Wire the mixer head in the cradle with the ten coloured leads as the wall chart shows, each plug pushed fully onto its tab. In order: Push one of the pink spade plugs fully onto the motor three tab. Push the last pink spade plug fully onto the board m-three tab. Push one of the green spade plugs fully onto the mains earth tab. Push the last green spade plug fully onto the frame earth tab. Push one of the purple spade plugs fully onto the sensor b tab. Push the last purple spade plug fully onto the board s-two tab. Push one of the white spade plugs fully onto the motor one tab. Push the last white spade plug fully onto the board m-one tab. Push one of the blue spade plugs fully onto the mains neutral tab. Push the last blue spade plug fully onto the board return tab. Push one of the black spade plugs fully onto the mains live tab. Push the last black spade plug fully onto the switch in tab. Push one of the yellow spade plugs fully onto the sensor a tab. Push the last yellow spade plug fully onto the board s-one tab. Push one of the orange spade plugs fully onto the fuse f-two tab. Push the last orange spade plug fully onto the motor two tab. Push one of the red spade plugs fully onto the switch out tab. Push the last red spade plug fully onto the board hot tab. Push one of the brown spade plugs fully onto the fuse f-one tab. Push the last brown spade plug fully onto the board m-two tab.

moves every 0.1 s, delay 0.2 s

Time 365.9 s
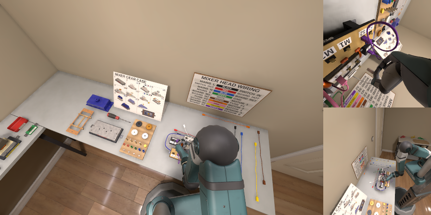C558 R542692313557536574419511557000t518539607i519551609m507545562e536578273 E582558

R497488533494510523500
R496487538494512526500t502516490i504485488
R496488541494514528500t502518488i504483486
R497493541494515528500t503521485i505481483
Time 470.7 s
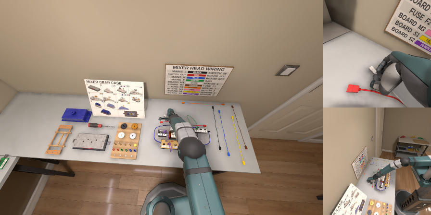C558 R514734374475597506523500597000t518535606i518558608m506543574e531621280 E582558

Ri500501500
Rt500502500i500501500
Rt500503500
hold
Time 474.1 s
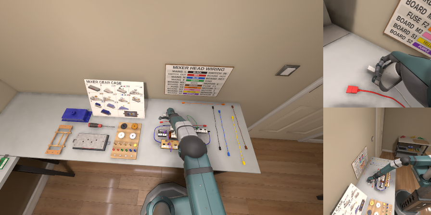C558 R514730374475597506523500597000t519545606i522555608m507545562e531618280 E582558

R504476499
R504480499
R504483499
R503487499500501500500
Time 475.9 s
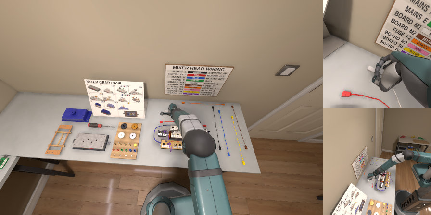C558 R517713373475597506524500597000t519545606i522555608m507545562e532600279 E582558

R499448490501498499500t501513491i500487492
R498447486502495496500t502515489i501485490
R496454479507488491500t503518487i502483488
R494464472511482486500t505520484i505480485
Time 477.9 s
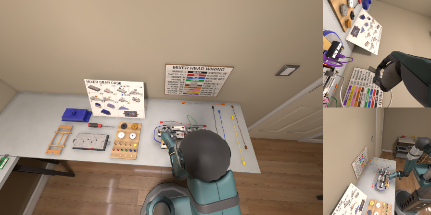C558 R519674322538538584417474549000t517546605i519555608m507545562e525569267 E582558

R511517491505501493500
R505514496502501497500t505521483i505479484m500501500
R502508499t504518486i504482487m500501498
R501503500t503515490i503485490
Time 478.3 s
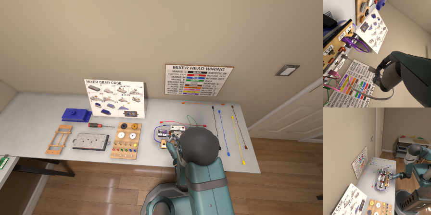C558 R527679315545518588414483548000t517546605i519555608m507545562e526583274 E582558

Rt503512493i502488493
Rm500500501
hold
Rt502512492
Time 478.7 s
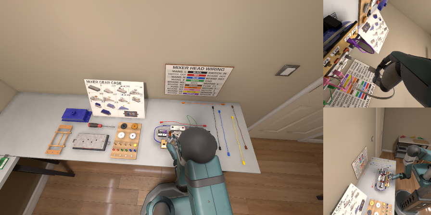C558 R527681315545517588414484548000t517545606i519555608m507546561e526586275 E582558

Ri501487492
B509500503
B524500508
B539500513
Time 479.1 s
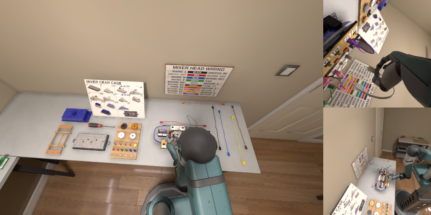C558 R527681315545518587414484548000t518546606i520555608m507546562e526586275 E582558

Rm500499501 B546501515
B543501515
B532500511
B515500504
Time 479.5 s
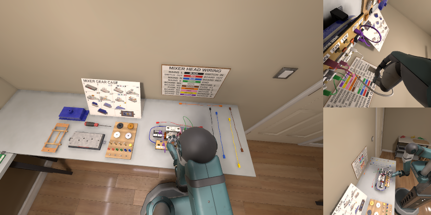C558 R527681315545518587414484548000t517545606i519555608m507545562e527586276 E582558

hold
hold
hold
hold
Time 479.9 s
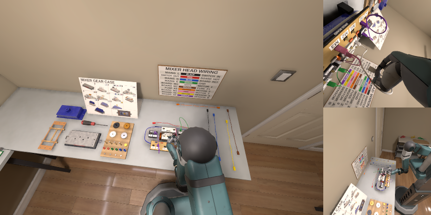C558 R527681315545518588414484548000t517545606i519555608m507545563e526586275 E582558

hold
hold
hold
hold
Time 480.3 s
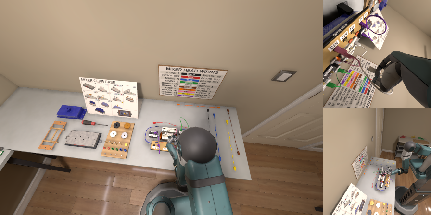C558 R527681315545518587414484548000t517545606i519555608m507545563e526586275 E582558

R493500498499498499500
R484500496498496498500
R477500495497494498500
R474501494496493498500
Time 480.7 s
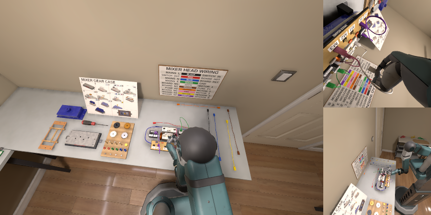C558 R526681314544518588413484547000t517545606i519555608m507545563e525585275 E582558

R475501494497493497500
R478500494497494497500
R483500495498495498500
R488500496499497499500
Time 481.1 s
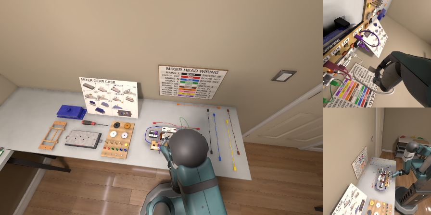C558 R516681312537520591409490539000t517545606i519555608m507545563e519583273 E582558

R494500498499498500500
R498500499
hold
hold
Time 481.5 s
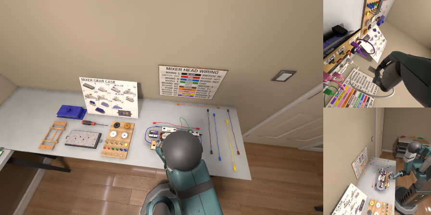C558 R511681311533522592407492535000t517545606i519555608m507545563e515581271 E582558

R500504500
R500509500500500499500
R500515499
R500519499499500499500
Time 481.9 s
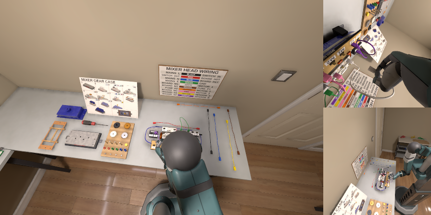C558 R510683311533522592407493535000t517545606i519555608m507545563e515583272 E582558

R500522499499500499500
R500523499499500498500
R500521499
R500518499499500499500
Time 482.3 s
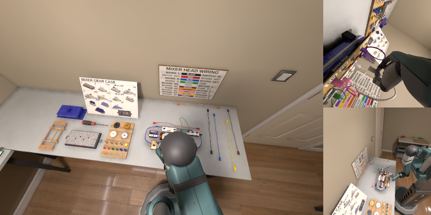C558 R511692310533522592406495535000t517545606i519555608m507545563e514592274 E582558

R500515500
R500512500t504515489i504485489
R501509497t504518487i504482488
R501507496t505520484i505480485
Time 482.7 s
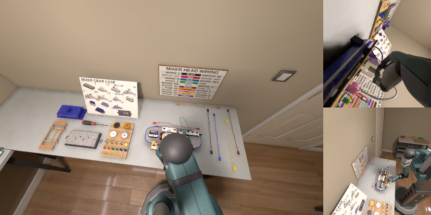C558 R511699310533523592406496535000t517545606i519555608m507545563e514599276 E582558

R501506497t505522482i505478483
R501506499t506524479i506476480
Rt506525478i506476479
hold
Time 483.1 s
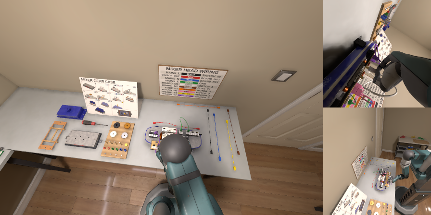C558 R511701309533523592406496535000t517546606i519555608m507545563e513601276 E582558

R500503501
hold
hold
hold
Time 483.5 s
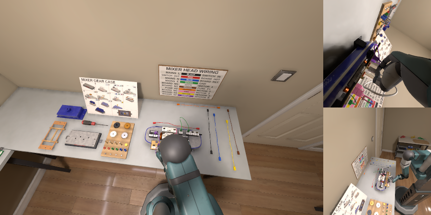C558 R511701309533523592406496534000t517546606i519555608m507545563e513602276 E582558

R501505501
R501506501
R501508500
R501509501
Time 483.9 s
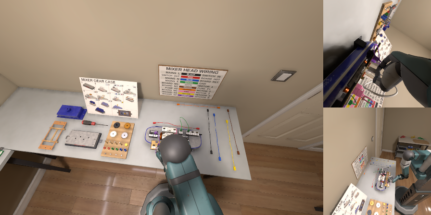C558 R511702310533522592406496534000t517546606i519555608m507545563e513602277 E582558

R501510501
R501511501
hold
hold
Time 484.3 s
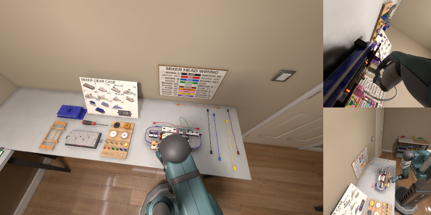C558 R510702310533522592406495535000t517546606i519555608m507545563e513603277 E582558

R501507500
hold
hold
R501510500
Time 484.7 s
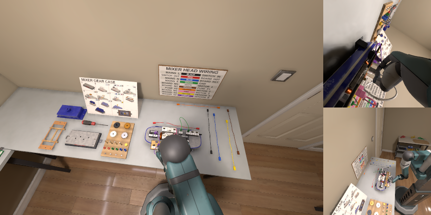C558 R511703310533522592406495535000t517546606i519555608m507545563e513604277 E582558

R501512500
hold
hold
R500508500
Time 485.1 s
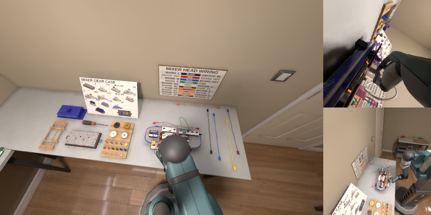C558 R510703310533522592406495535000t516546606i519555608m507545563e513604278 E582558

R500503500
R500500500
R500497500
hold
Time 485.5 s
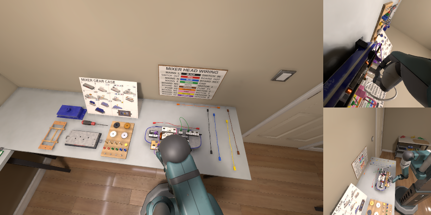C558 R511703309533523592406496535000t517546606i519555608m507545563e513603276 E582558

hold
R500499500
R500500500
hold
hold
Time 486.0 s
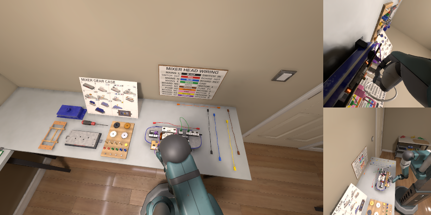C558 R511703309533523592406496535000t517546606i519555608m507545563e513603276 E582558

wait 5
Rt505519484i505480485m500500502
Rt502503496i501493494m500499506
Rt501488500i499506499m500499510
Rt501485501i499509500
Rt501484502i499511501
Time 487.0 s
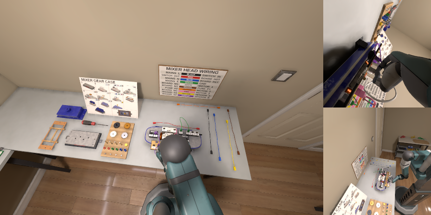C558 R511703309533523592406496535000t517544606i519554608m507544566e513603276 E582558

Rt500492501i499509501m500500502
Rt500498500m500500502
Ri499504500
R500500500497500499500
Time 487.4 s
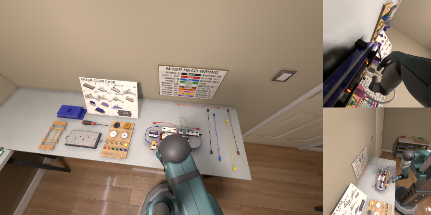C558 R511703309533523592406496534010t518529607i518565608m507543573e513603276 E582558

R499499500493500498500i500501501
R498496498488499496500i500499501
R498494494483499495500
R497481487480500497500i500498500
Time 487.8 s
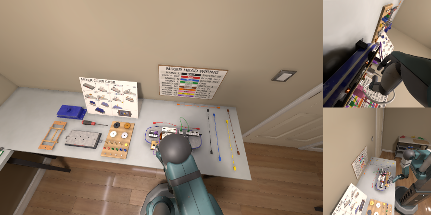C558 R510703309533528590406500534010t518530606i517567608m507544574e513600276 E582558

R494466482478501500500
R494457486481506509500i500498500
R497455495485513518500
R499462503487517523500
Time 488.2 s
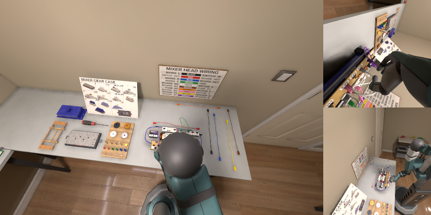C558 R508693303534552578406512533009t518530606i517565608m507544574e514575268 E582558

R500471506487519523500i500499499
R502479505488519522500
R503483503489518520500
R503486502490517518500
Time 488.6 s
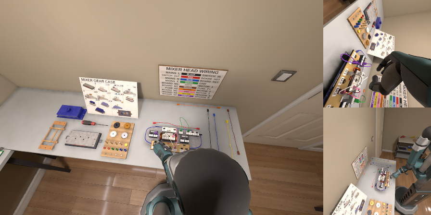C558 R508680303530576557417491555008t518530606i518564608m507544574e520553253 E582558

R503487502490516517500
R503489503492514515500
R502490503493513512500
R502492503495510510500
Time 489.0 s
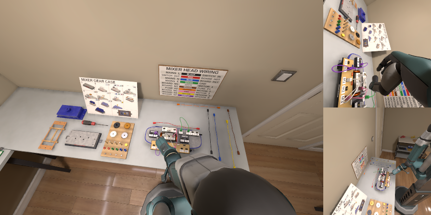C558 R509674303520590539437481575008t518530606i518563607m507544574e525545245 E582558

R502493502496509508500
R501495501497507507500
R501497501497505505500
R501498501
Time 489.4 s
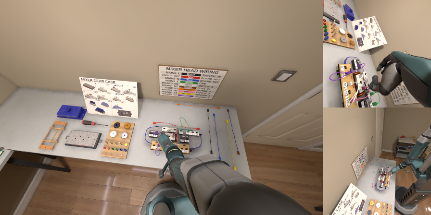C558 R509671304511595529452480585008t518530606i518563607m507544574e527542241 E582558

hold
R500500500500500500500
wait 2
B505500495
B516500484
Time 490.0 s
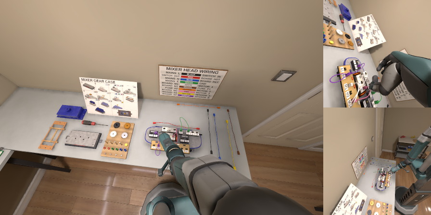C558 R509671304509596527455480587008t518530606i518563607m507544574e528541240 E582558

B529499470
B541498458
R504500500 B551498449
B559497443
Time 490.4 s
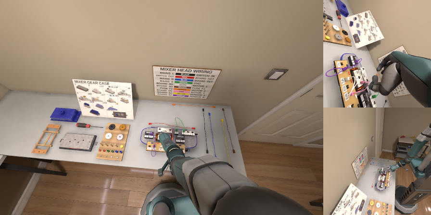C558 R510671304510596527455480587008t518530606i518563607m507544574e529541240 E582558

B563497438
B564496436
B562496437
B557497443
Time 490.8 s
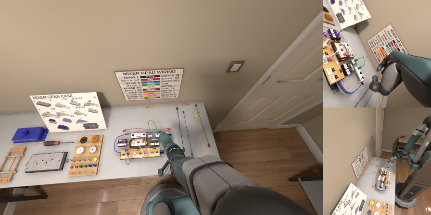C558 R509671304509596527455480587008t518530606i518563607m507544574e532541240 E582558

R499499499 B549498452
B539498461
B527499472
R498500500 B515499486
